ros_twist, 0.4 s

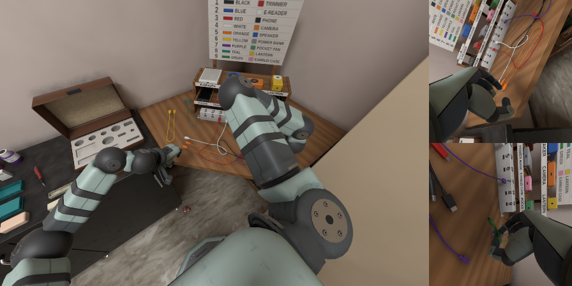R 284 -531 885, -17 -41 -90, 92 -39 0, 6, tips 15 25 91, 15 50 92, 5 38 52, -9 36 47. L 483 -100 901, 18 -4 -98, -42 90 -12, 11, tips 14 -22 91, 14 -56 92, 6 -36 62, -9 -34 55. Base. Head -35 52. Camera 117 -44 1437, 51 -35 -78, -57 -82 0

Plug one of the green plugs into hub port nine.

right_twist: {linear: {x: -0.010, y: 0.066, z: -0.029}, angular: {x: 0.15, y: -0.06, z: 0.11}}
right_gripper: {position: 0.000}
right_thumb: {thumb_x: 0.001, thumb_y: 0.004, thumb_z: -0.002}
right_index: {index_x: 0.001, index_y: -0.005, index_z: -0.003}
right_middle: {middle_x: 0.000, middle_y: 0.000, middle_z: 0.000}
right_ring: {ring_x: 0.000, ring_y: 0.000, ring_z: 0.000}
left_twist: {linear: {x: -0.001, y: -0.001, z: 0.001}, angular: {x: 0.00, y: 0.00, z: 0.00}}
left_gripper: {position: 0.012}
left_thumb: {thumb_x: 0.000, thumb_y: 0.000, thumb_z: 0.000}
left_index: {index_x: 0.000, index_y: 0.000, index_z: 0.000}
left_middle: {middle_x: 0.000, middle_y: 0.000, middle_z: 0.000}
left_ring: {ring_x: 0.000, ring_y: 0.000, ring_z: 0.000}
cmd_vel: {linear: {x: 0.000, y: 0.000}, angular: {z: 0.000}}
head: {pan: 0.00, tilt: 0.00}
